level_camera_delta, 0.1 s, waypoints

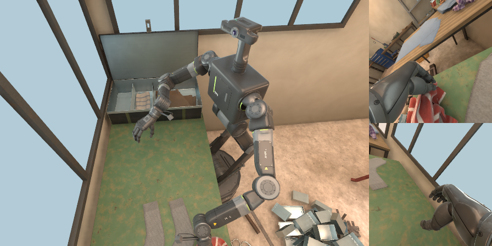R -223 900 640, -19 95 -26, -73 -31 -60, 68, tips 15 5 124, 21 88 125, 4 88 125, -13 89 122, -27 88 109. L 84 1063 65, 2 99 -11, -24 11 96, 0, tips 15 -40 126, 22 -54 127, 4 -53 128, -12 -47 122, -27 -49 109. Base. Camera 1933, 0 77 64, 100 0 0

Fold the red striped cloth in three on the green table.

R500500500502500499499t500501500i500500500m500500500r500500500l500500500 L504473504501496500501t506455475i497528486m501517491r500500500l500500500 B500500500
